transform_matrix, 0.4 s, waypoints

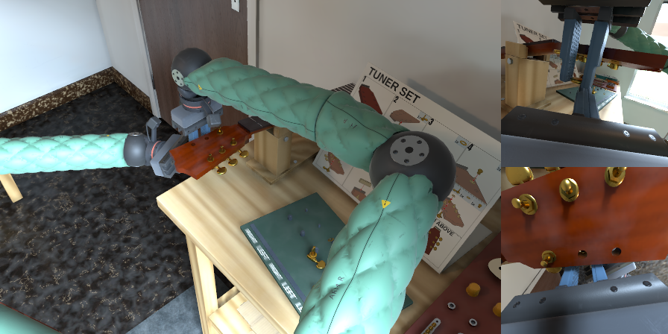R 746 189 966, -1 0 -100, -95 32 1, 21. L 729 169 936, 6 -98 19, -100 -6 0, 0. Base. Camera 73 -296 1719, 62 33 -71, 46 -89 -1
right matrix: -0.320 -0.947 -0.010 0.746 -0.947 0.320 0.001 0.189 0.002 0.010 -1.000 0.966; gripper: 0.021
left matrix: -0.011 -0.998 0.056 0.729 0.190 -0.057 -0.980 0.169 0.982 0.000 0.190 0.936; gripper: 0.000
base: 0.000 0.000 0.000

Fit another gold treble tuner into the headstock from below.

right matrix: -0.320 -0.947 -0.003 0.746 -0.947 0.320 0.004 0.189 -0.003 0.004 -1.000 0.973; gripper: 0.000
left matrix: -0.019 -0.998 0.064 0.730 0.187 -0.066 -0.980 0.169 0.982 -0.007 0.188 0.945
